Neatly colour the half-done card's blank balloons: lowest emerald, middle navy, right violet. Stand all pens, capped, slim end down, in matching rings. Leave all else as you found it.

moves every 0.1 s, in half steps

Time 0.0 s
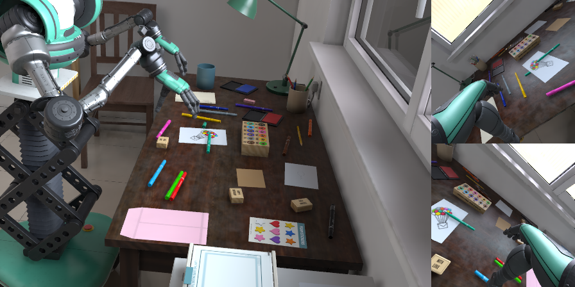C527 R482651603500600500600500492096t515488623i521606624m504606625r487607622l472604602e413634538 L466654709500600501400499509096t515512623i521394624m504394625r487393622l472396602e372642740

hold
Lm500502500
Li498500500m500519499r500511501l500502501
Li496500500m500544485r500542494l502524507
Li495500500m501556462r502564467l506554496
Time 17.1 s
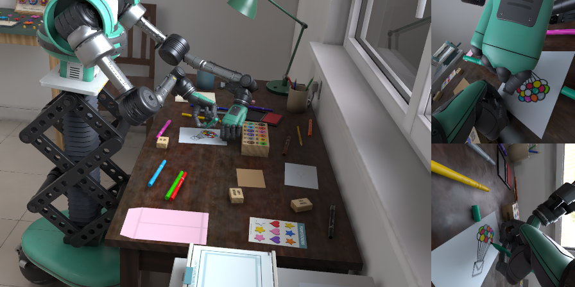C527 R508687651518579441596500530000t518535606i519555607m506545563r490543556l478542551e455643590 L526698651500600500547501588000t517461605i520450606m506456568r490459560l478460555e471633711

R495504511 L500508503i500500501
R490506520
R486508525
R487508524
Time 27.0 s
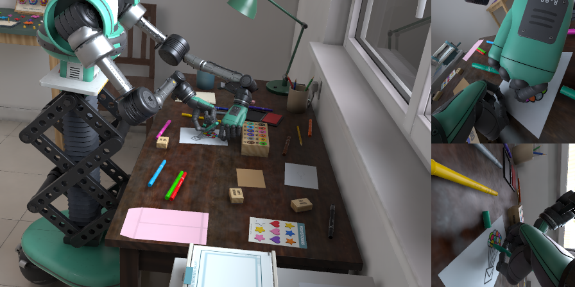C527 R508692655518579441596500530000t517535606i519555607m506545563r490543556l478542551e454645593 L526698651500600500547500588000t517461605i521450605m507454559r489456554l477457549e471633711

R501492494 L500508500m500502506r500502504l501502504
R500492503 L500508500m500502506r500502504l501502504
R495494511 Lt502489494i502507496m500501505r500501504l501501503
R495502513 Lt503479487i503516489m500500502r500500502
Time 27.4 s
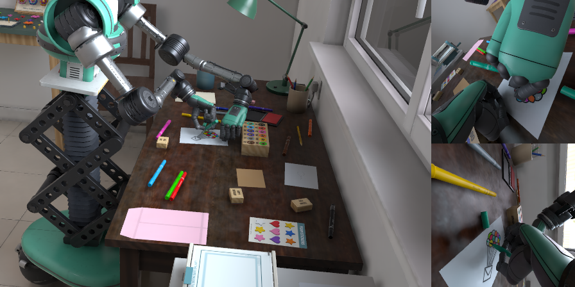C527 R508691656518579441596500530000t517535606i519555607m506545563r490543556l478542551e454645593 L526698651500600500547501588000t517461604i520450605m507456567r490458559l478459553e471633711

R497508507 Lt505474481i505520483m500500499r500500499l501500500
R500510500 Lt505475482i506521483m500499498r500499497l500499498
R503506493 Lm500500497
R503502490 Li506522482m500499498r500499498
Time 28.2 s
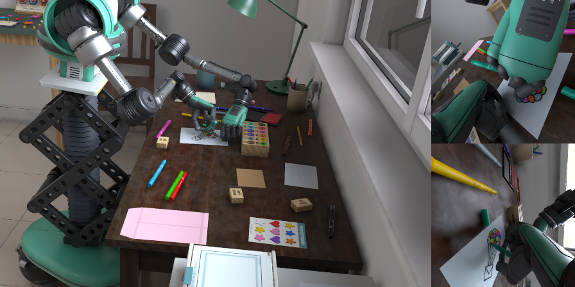C527 R508691654518579441596500530000t518535606i519555607m506545563r490543556l478542551e453645592 L526698651500600499547501588000t517459605i520450606m507455563r490457556l478459551e472633711

R502494496 Lt503483488i504515489r500499498
R503498493 L500508503t502488491i503511492m500499497r500499498
Lt501492494i502507495m500499498r500499498l500499498
R502500499 Lt501497497i501503498m500499498r500499498
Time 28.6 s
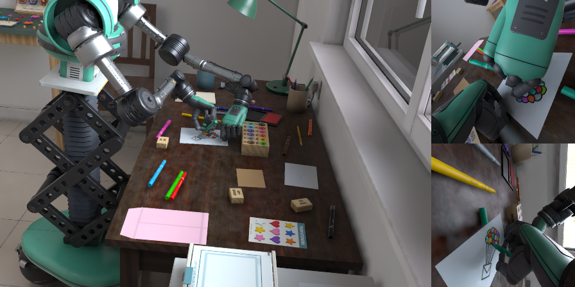C527 R508691653518579441596500530000t518535606i519555607m506545563r490543556l478542551e454645592 L526698651500600500547501588000t517460604i520450605m507453560r490456554l477457549e472633711

Lt500502500i500498501l500499499
L500508503m500501503r500500502l501501502
Li500498502m500502505r500501504l502502504
L498508501m500502507r500502505l502502505
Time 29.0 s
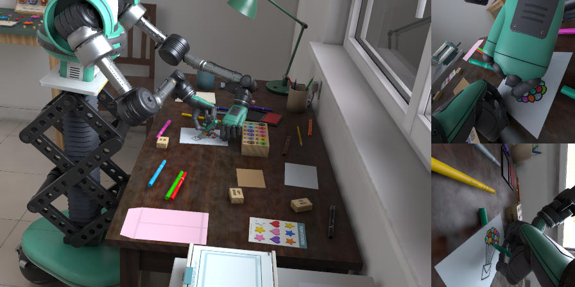C527 R508691653518579441596500530000t518535606i519555607m506545563r490543556l478542551e454645592 L526698651500600500547500588000t517462605i520449605m507455563r490457556l478458551e472633711

Lt501495498i501503500m500502506r500502504l501502504
Lt503485491i503511493r500501503
R500500503 Lt503481488i503514490m500500499r500500499l500500499
R500500510 Lt502487492i502510493m500500497r500499497
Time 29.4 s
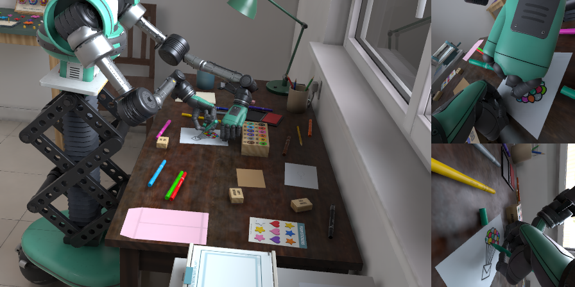C527 R508691654518579441596500530000t518535606i519555607m506545563r490543556l478542551e454645592 L526698651500600500547501588000t517460604i520450605m507456566r490458559l478460553e471633711

R499504513 L500510503t502491495i502507496l500499498
R499508508 Lt501496498i501503499m500500497r500499498l500499498
R500510500 Lt500501501i500498502m500500497r499499498l500499498
R503506493 L498508501t500502501m500499498l500499499
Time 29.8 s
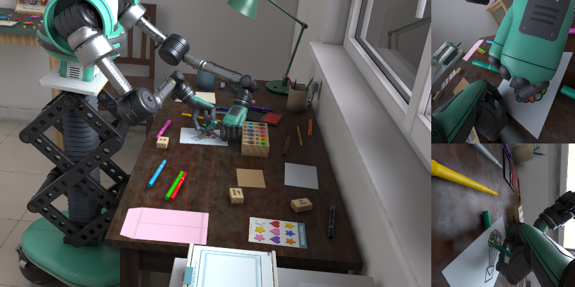C527 R508692655518579441596500530000t518535606i519555607m506545563r490543556l478542551e453646593 L526698651500600499547501588000t517461604i520450605m507456562r490457556l478458550e472633711

R505502489 Lm500499502r500500501l501500502
R503500490 Lm499500504r500501503l501501503
R501496492 L500508503t501495498i501502500m499501505r500502504l501502504
R501492494 Lt503484491i503512493
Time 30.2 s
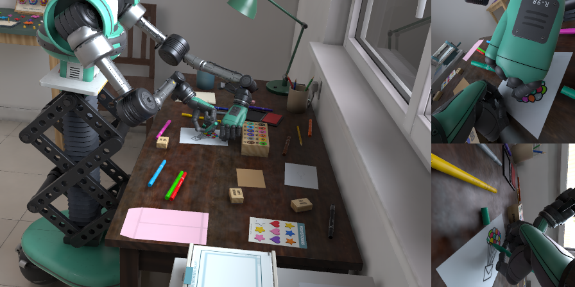C527 R508692653518579441596500530000t518535606i519555607m506545563r490543556l478542551e453646592 L526698651500600499547501588000t517461604i521450605m506456566r490458559l479460553e471633711

R500492500 Lt505475482i505519485m500500501l500500501
R497496507 Lt505475482i505520483m500499498r500499498l500499499
R496502508 Li505521483m500500497l500499498
R498508504 Lm500500497r500499497
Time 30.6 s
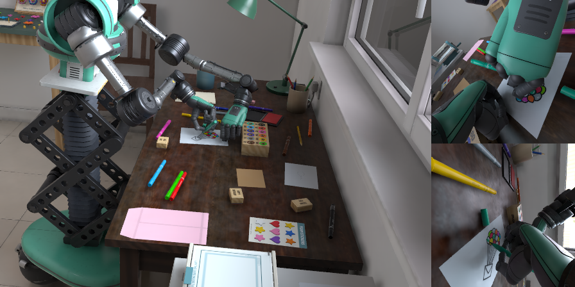C527 R508691654518579441596500530000t518535606i519555607m506545563r490543556l478542551e453646592 L526698651500600499547501588000t517459604i520450606m506456565r490458558l478459553e472633711

R500508500 Lm500499498r500499498l500499498
R502504499 Lt505475481i505522481
R502498496 Lt505477483i505520483m500499498r500499498l500499498
R502494496 Lt504481487i504517487m500499497r500499498l500499498
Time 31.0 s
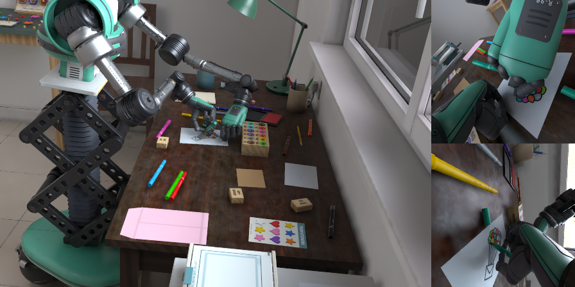C527 R508692653518579441596500530000t518535606i519555607m506545563r490543556l478542551e453646592 L526698651500600499547501588000t517459605i520450606m506455563r490457556l478458550e472633711

R508492497 L498508501t503485490i503514490r500499498
R518494497 Lt502490493i502510494m500499497r500499498l500499498
R520496498 Lt502494496i502505497r500499498
Lt501499499i501501500m500499498l500499498
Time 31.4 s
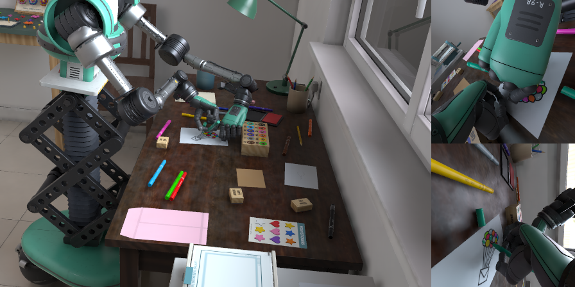C527 R511691653518579441596500530000t518535606i519555607m506545563r490543556l478542551e454645592 L526698651500600500547500588000t517459604i522450605m506454559r490456554l477457548e471633711

Lt500502500i499498501m500500501r499500500l501500501
Lm500502504r500501503l501502503
L500508503m500502506r500502505l501503505
Li500498502m500502506r500502505l501502505
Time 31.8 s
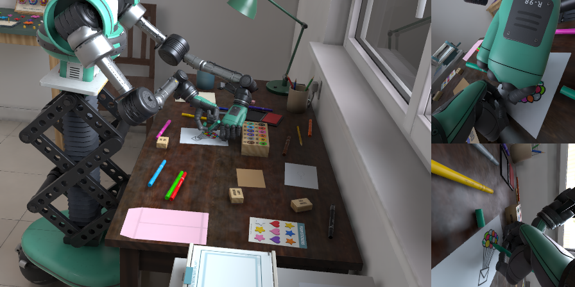C527 R511690653518579441596500530000t518535606i519555607m506545563r490543556l478542551e454645592 L526698651500600500547501588000t517462605i520450605m506456564r490458557l478459552e471633711

Lt501494498i501503500m500501505r500501504l501501504
Lt503484491i503512493
Lt505476483i504520485m500499500r500499500l501500500
Lt505475482i504521483m500499498r500499498l500499498
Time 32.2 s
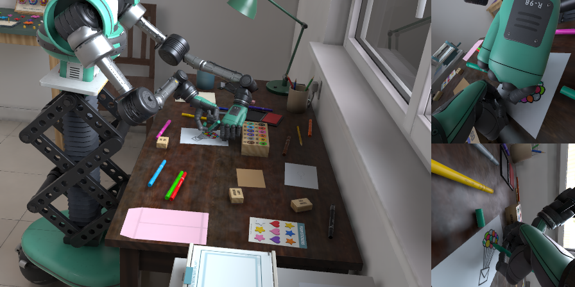C527 R511691653518579441596500530000t518535606i519555607m506545563r490543556l478542551e454645592 L526698651500600500547501588000t516460604i520450605m506456567r490458560l479460554e471633711

Lm500500497
Li506521482m500500497r500499497l500499498
R497502510e505498507 Lt506475481
R491502519e505498514 Li506522481l500500499
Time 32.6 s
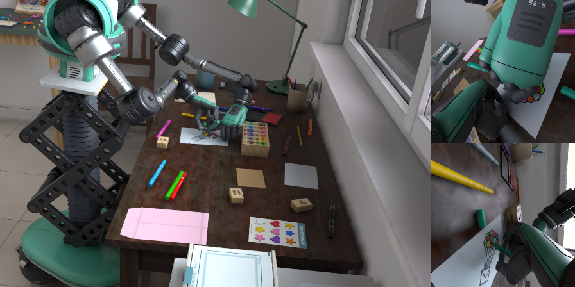C527 R510691653518579441596500530000t518535606i519555607m506545563r490543556l478542551e454645593 L526698651500600500547501588000t516459605i520450606m506456564r490457557l478458552e471633711

R492506516 Lt505479484i505519484m500499497r499499498l500499498
R497508507 L498508501t504483488i504515488r499499498
R500508500 Lt503487492i503512492r500499498l500499498
R500502497 Lt502492495i502507495m500499498r500499498l500499498
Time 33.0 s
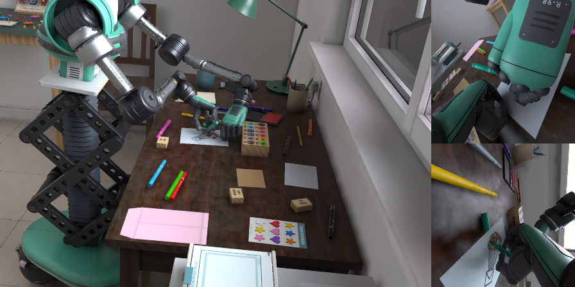C527 R509692656518579441596500530000t518535606i519555607m506545563r490543556l478542551e454645594 L526698651500600500547500588000t516460605i520450606m506455561r490456555l478457550e471633711

R500496497 Lt502496497i502503498m500499498r500499498
R500492497 Lt501501500i500499501
R503492498 Lt501501500i500498501m500501503r500501501l501501502
R502498496 L500508503t500501500m500502505r500502504l501502504
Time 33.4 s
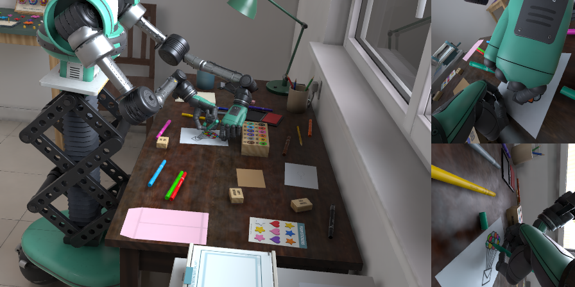C527 R509691655518579441596500530000t518535606i519555607m506545563r490543556l478542551e454645594 L526698651500600500547500588000t517461605i520450605m506454561r490457554l478457549e471633711

R502504496 Lm500502506r500502505l501502505
R500508497 L500508500t501495498i501503500m500501505r500501504l501502504
Lt503484491i503512493m500500504
Lt505476483i505520485m500500501
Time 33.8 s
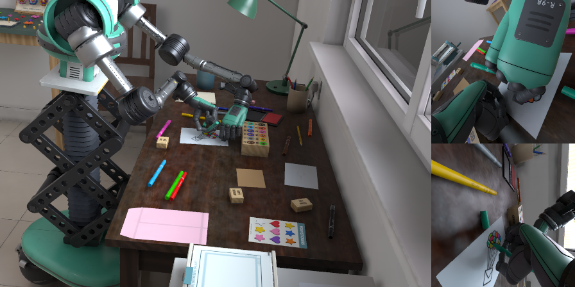C527 R509692654518579441596500530000t518535606i519555607m506545563r490543556l478542551e454645593 L526698651500600500547501588000t517460604i520450605m506456567r490458559l479460554e471633711

R502496499 Lt505475482i504521483m500499498r500499498l500499499
R502492499 Li506521482m500500497l500499498
Lr500499497
Lt506475481i506522481m500500498l500499498
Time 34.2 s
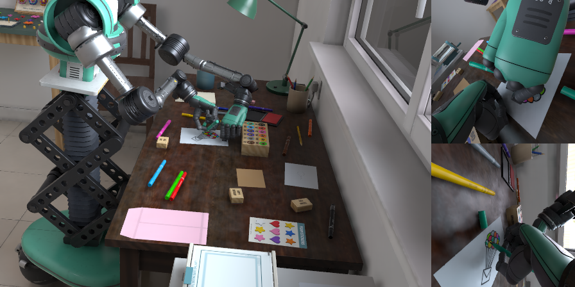C527 R509691654518579441596500530000t518535606i519555607m506545563r490543556l478542551e454645593 L526698651500600500547501588000t516459605i520450606m506456564r490457557l478459552e471633711

R500504500
R502508499 Lm500499499
R502508499 L500508503t505477482i505521482m500499498r499499499l500500499
Lt504480486i504517486m500499497r499499498l500499498
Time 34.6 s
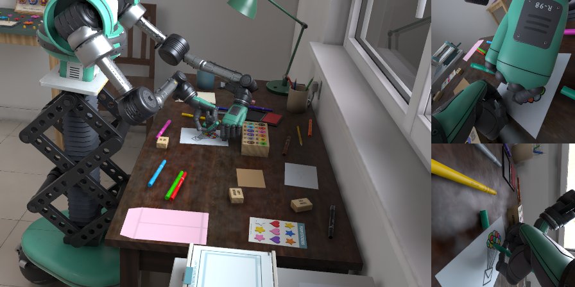C527 R510692654518579441596500530000t518535606i519555607m506545563r490543556l478542551e454645593 L526698651500600500547501588000t516459605i520450606m506455562r490457556l478458551e471633711

R500496497 Lt504485490i504513490
R499492498 Lt503489493i503509493m500499498r500499498l500499498
R497492507 Lt502494496i502505497m500499498r500499498
R495498513 Lt501499499i501501500m500499498r500499498l500499498
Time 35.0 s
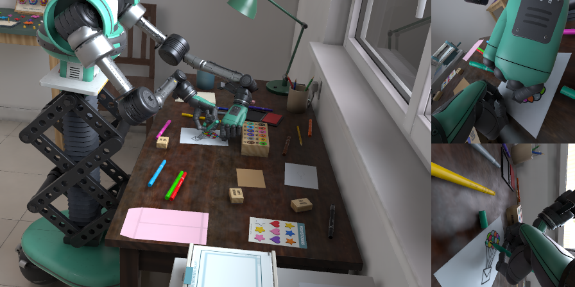C527 R509691655518579441596500530000t518535606i519555607m506545563r490543556l478542551e454645593 L526698651500600500547500588000t517459604i522450606m506454559r490456554l477457548e471633711

R495504511 L498508501t501502500i500498501m500501501r500499500l500501501
R498510504 Lm500502504r500501503l501502503
R502508496 L498508501m500502506r500502505l502503505
R503504490 Lt501495497i500503499m500501506r500502505l502502505
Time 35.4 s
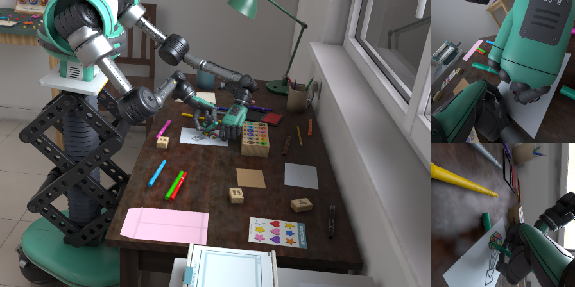C527 R509692655518579441596500530000t518535606i519555607m506545563r490543556l478542551e454645594 L526698651500600500547500588000t517462605i520450605m506456564r490458557l478459552e471633711

R503500488 Lt503484491i503512493m500500505
R503498490 Lt504476483i504519485m500500502r500500501l500500501
R502494496 L501508502t505475482i505521483m500500499r500499498l500499499
R503492498 L501510502t505475482m500500497l500499498
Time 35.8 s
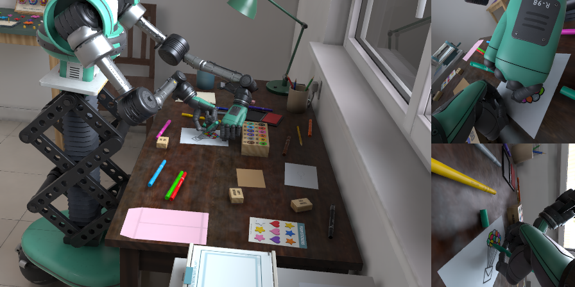C527 R509691654518579441596500530000t518535606i519555607m506545563r490543556l478542551e454645593 L526698651500600499547501588000t517460604i520450606m506456566r490458558l478459553e471633711

R507492495 Lt505475482r500499498
R511496492 L498510501m500499498r500500498l500499499
L498510501
L498508501r500500499l500500499
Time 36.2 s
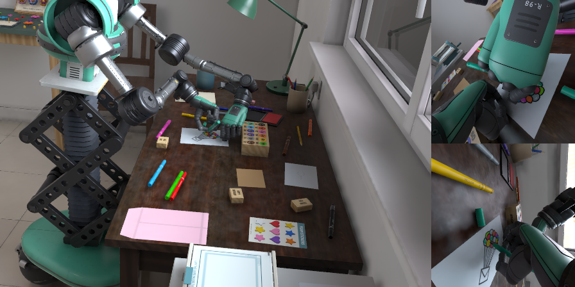C527 R511691653518579441596500530000t518535606i519555607m506545563r490543556l478542551e454645592 L526698651500600499547501588000t517459605i520450606m507455563r490457556l478458551e471633711

Lt504479484i505519485m500499497r500499498l500499498
Lt504483488i504515488r500499498
Lt503487491i503511492r500499498l500499498
Lt502492494i502507495m500499498r499499498l500499498
Lt501497497i501503498m500499498r499499498
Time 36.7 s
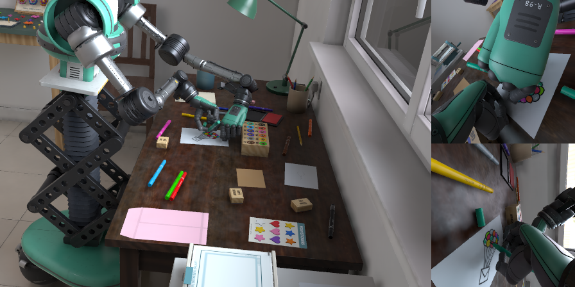C527 R511691653518579441596500530000t518535606i519555607m506545563r490543556l478542551e454645592 L526698651500600500547500588000t517460604i520450606m507453560r490456554l477457549e471633711

Lt501501500i501498501
R501500502 L498508501t500501501m500501503r500500502l501501502
R499500508 Lt500501501i500498502m500502505r500501504l501502504
R495502513 Lm500502506r500502505l501503505
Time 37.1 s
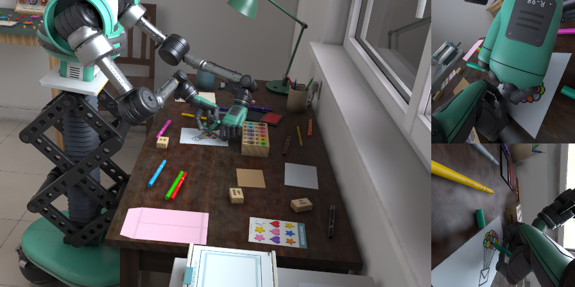C527 R510691654518579441596500530000t518535606i519555607m506545563r490543556l478542551e454645592 L526698651500600500547500588000t517461605i521450605m507455563r490457556l478458551e471633711

R494506512 L498508501t502490494i501507496m500502505r500502505l501502504
R496510505 Lt504480487i504516489r500501502
R500508497 Lt505475481i505520483m500499500r500499500l501500500
R503504493 Lt505475482i506521483m500499498r500499498l500499498
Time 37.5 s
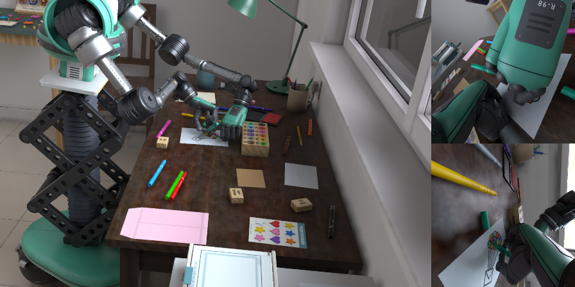C527 R510692654518579441596500530000t518535606i519555607m506545563r490543556l478542551e454645594 L526698651500600500547501588000t517460604i520450605m507456566r490458559l478460553e471633711

R504500492 L500510503r500499497
R504498492 Lm500500498
R503494493 L500510503i506522482l500499499
R500492497 L500508503t505475481
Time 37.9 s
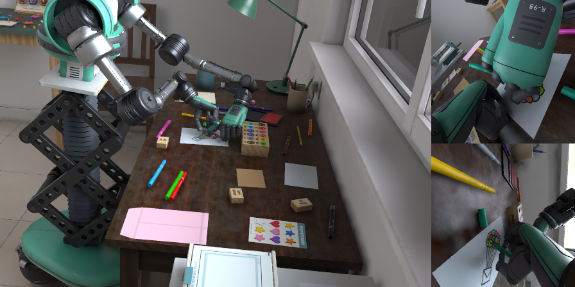C527 R510692653518579441596500530000t518535606i519555607m506545563r490543556l478542551e454645592 L526698651500600499547501588000t517459605i520450606m507455564r490457557l478459551e471633711

R497492500 Lt504477483i505521483m500499498r500499498l500499499
R493496500 Lt504481486i505517487m500499497l500499498
R494500499 Lt503485490i504514490r500499498
R496502498 Lt502490493i503510494m500499497r500499498l500499498
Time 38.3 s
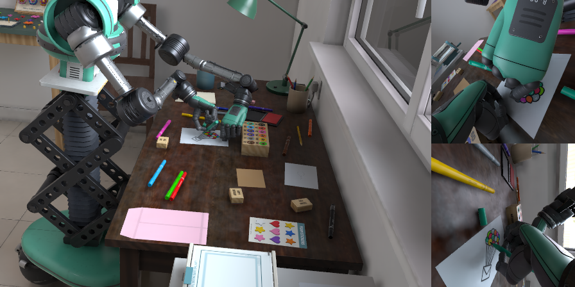C527 R509691653518579441596500530000t518535606i519555607m506545563r490543556l478542551e453645592 L526698651500600499547501588000t517459605i520450606m507454561r490456554l477457549e471633711

R499506498e503496498 Lt502494496i502505497r500499498
R500510500 Lt501499499i501501500m500499498r500499498l500499498
R503508498 Lt500502500i500498501m500501501r499500500l501501501
R502502496 Lm500502504r500501503l501502503
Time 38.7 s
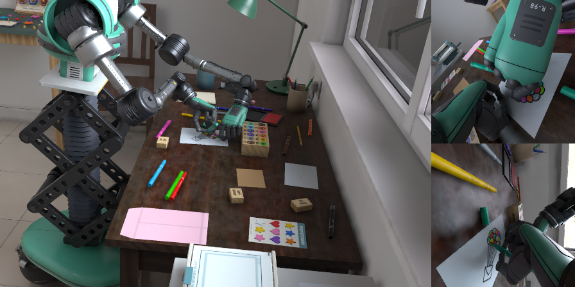C527 R509692653518579441596500530000t518535606i519555607m506545563r490543556l478542551e454645592 L526698651500600500547501588000t517461605i521450605m507454559r490456553l477456548e471633711

R501496494 L498508501m500502506r500502505l502503505
R500492497 L500508500t502490494i502507496m500501506r500502505l501502505
R498492504 Lt504479487i504516489l501501503
R497496510 Lt505474481i505520484m500500501r500499500l500499500
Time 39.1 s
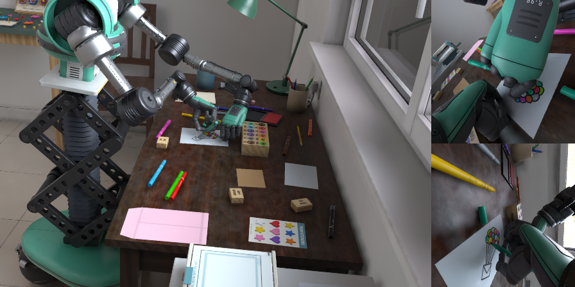C527 R509691653518579441596500530000t518535606i519555607m506545563r490543556l478542551e454645591 L526698651500600500547500588000t517461604i520450605m507456566r490459559l478460554e471633711

R497504510 Lt505475482m500499498r500499498
R500510503 Li506521483l500499498
R502508496 Lt505475482r500499498
R503504493 Lm500500499l500500499
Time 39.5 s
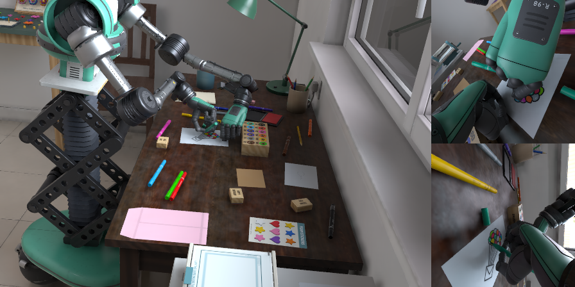C527 R508692653518579441596500530000t518535606i519555607m506545563r490543556l478542551e453645592 L526698651500600500547501588000t517460605i520450606m507455564r490457557l478458552e471633711

R503500490 Lt505475481i506522482
R504500492
R504496495 Lt504479484i505519485m500499497r499499498l500499498
R503490498 L500508503t503483488i504515489
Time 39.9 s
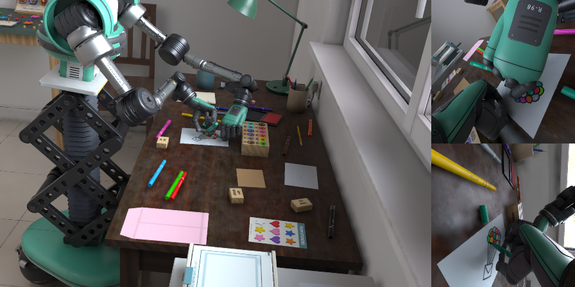C527 R509692652518579441596500530000t518535606i519555607m506545563r490543556l478542551e453645591 L526698651500600499547501588000t517460605i520450606m507454562r490456555l478458550e471633711

R510490500 Lt502487491i503511492r500499498
R520496503 Lt501492494i502507495m500499498r500499498l500499498
R515500504 Lt501497497i501502498m500499498r500499498
R507500503 Lt500502500i500498501l500499499
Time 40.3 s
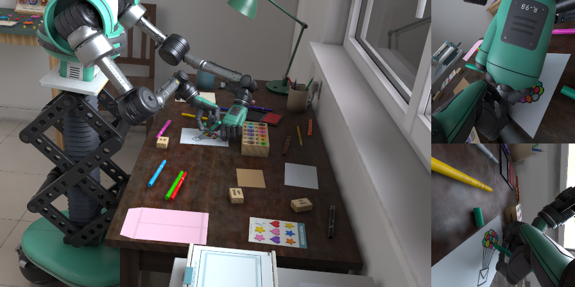C527 R511691652518579441596500530000t518535606i519555607m506545563r490543556l478542551e454644592 L526698651500600500547500588000t517460604i520449605m507453559r490456554l477457548e471633711

L498508501m500501503r500501502l501501502
Li500498502m500502505r500501504l501502504
L498508501m500502506r500502505l501503505
Lt502489495i502507497m500502505r500502504l501502504
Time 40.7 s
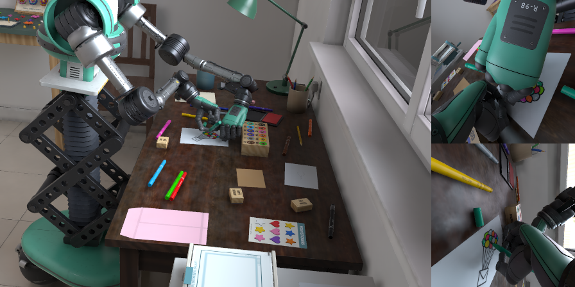C527 R512691652518579441596500530000t518535606i519555607m506545563r490543556l478542551e454644592 L526698651500600500547500588000t517462605i520450605m507456564r490458558l478459552e471633710

Lt504480487i504516489r500501502
Lt505474481i506520484m499500500r500500499l501499500
R500500500 Lt505475482i506521483m500499498r500499498l500499498
R495500506
R488500511 Lm500499498r500499498
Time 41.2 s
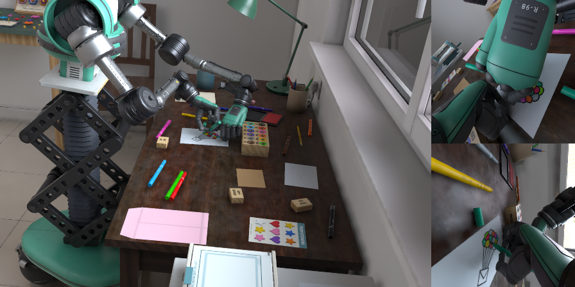C527 R511691653518579441596500530000t518535606i519555607m506545563r490543556l478542551e454644592 L526698651500600499547501588000t517460605i520450606m507456565r490458557l478459552e471633711

R490502510 Lt505475481i506522482
Lm500500499l500499499
R501506502 Lt504477482i505520483m500500498r500499498
R500510500 L500508503t504481486i505517487m500499497l500499498
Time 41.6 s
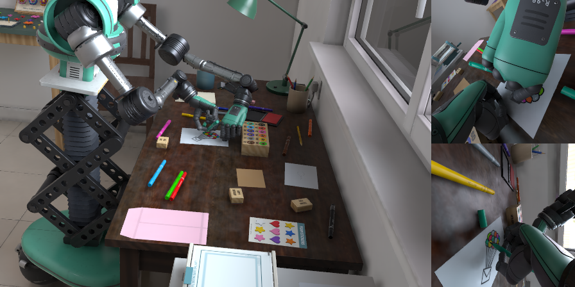C527 R510691654518579441596500530000t518535606i519555607m506545563r490543556l478542551e454645593 L526698651500600499547501588000t517459605i520450606m507455563r490457556l478458551e471633711

R500508497 Lt503485489i504513490r500499498l500499498
R503502493 Lt502489493i503509494m500499497r499499498
R504494495 L498508501t501494496i502505497r499499498l500499498
R500490497 Lt501499499i501500500m500499498r499499498
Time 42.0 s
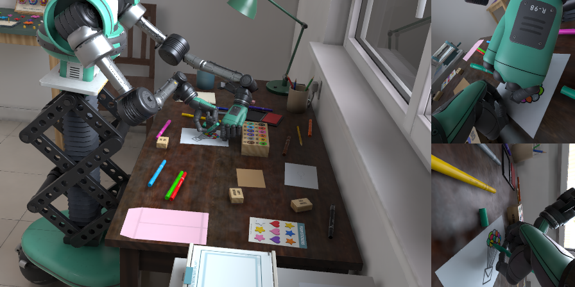C527 R510692653518579441596500530000t518535606i519555607m506545563r490543556l478542551e454645592 L526698651500600500547500588000t518460605i520450606m507454559r490456554l477457549e471633711

R496492501 Lt500502500i500498501m500500501r500499500l501500501
R490496503 Lm500501504r500501503l501502503
R491500504 L500508503m500502506r500502505l501502505
R497502502 Lt501490494i501507496m500502506r500502505l501502504
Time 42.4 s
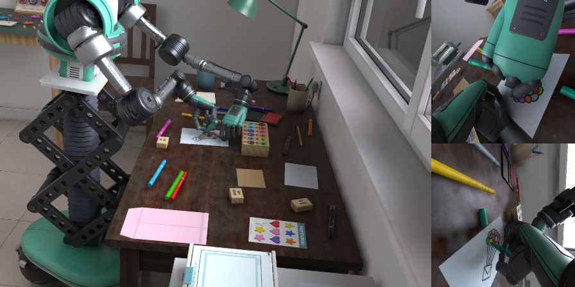C527 R508691653518579441595500530000t518535606i519555607m506545563r490543556l478542551e453645592 L526698651500600500547501588000t517462605i520449605m507455563r490457556l478458551e471633711

R500506500 Lt503480487i503516489
R500510500 L500508500t505475481i505520483m500500501r500499500l501500500
R502508496 Lt505475482i506521483m500499498r500499498l500499499
R503502493 Ll500499498
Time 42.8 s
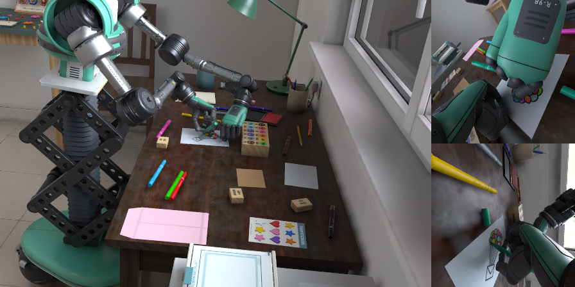C527 R508692653518579441596500530000t518535606i519555607m506545563r490543556l478542551e453646592 L526698651500600500547501588000t517460604i520450605m507456565r490457558l478459553e471633711

R503496493 Lm500499498r500500498
R504492495 Li506522482
R513492498e510492497 Lt505475481m500500499
R520494498 Lr500499499
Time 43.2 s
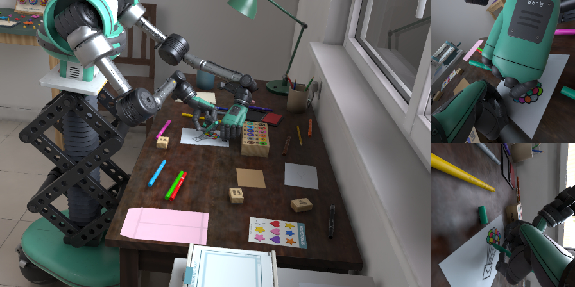C527 R509691652518579441596500530000t518535606i519555607m506545563r490543556l478542551e454645591 L526698651500600499547501588000t517460605i520450606m507455563r490457556l478458551e471633711

R519498499 L500508503t504479484i505518485m500499497r500499498l500499498
Lt503483488i504515489m500499497
Lt502487491i503511492r500499498
Lt501492494i502507495m500499498r500499498l500499498
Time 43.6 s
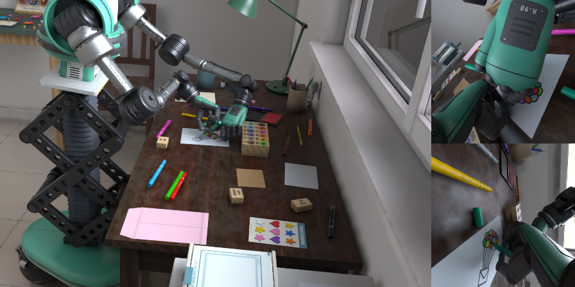C527 R512691652518579441596500530000t518535606i519555607m506545563r490543556l478542551e455644591 L526698651500600500547500588000t517460605i520450606m507454560r490456554l478457549e471633711

Lt501497497i501502498m500499498r500499498
R500500500 Lt500502500i500498501m500500499
Lm500501503r500500502l501501502
L498508501i500498502m500502505r500501504l501502504
Lm500502506r500502505l501503505
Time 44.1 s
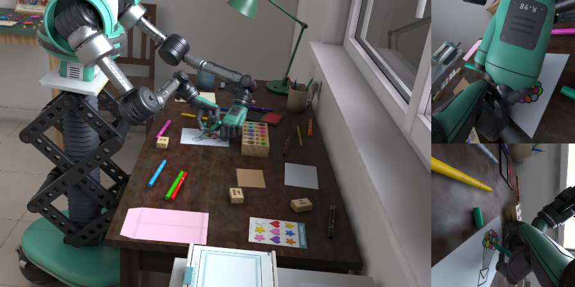C527 R512691652518579441596500530000t518535606i519555607m506545563r490543556l478542551e455644591 L526698651500600500547500588000t517462604i520449605m507455562r490457555l478458550e471633711

R500498500 Lt501493497i501504499m500501505r500502505l501502504
R500488500 Lt503483490i503513492
R500476500500498500500 Lt505475482i505520484m500500501r499500500
R499466498504492502500 Lt505475482i504521483m500500498r500499498l500499499
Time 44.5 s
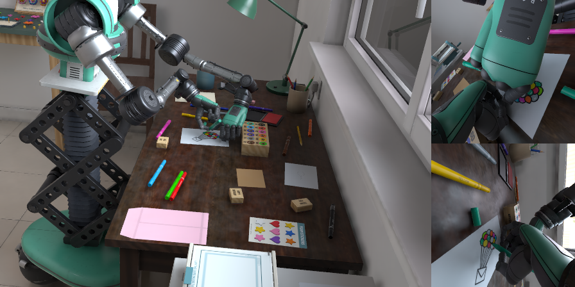C527 R511688652518579441595500530000t518535606i519555607m506545563r490543556l478542551e455644591 L526698651500600500547501588000t517460604i520450605m507456566r490458560l479460554e471633711

R499466496507484503500 Ll500499498
R501476494506486501500 Lm500500497r500499497
R500492497503494500500 Lm500499498
Lt505475481i505522481l500499499
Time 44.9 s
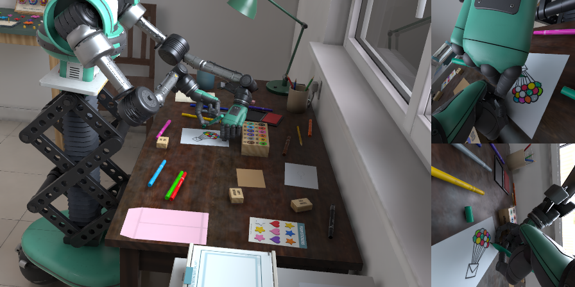C527 R511683651522581445593500538000t518535606i519555607m506545563r490543556l478542551e455642586 L526698651500600500547501588000t517459605i520450606m507455563r490457557l478459552e471633711

R501500502 L501500502500500500500
Lt505476481i505521481
Li506521480
hold
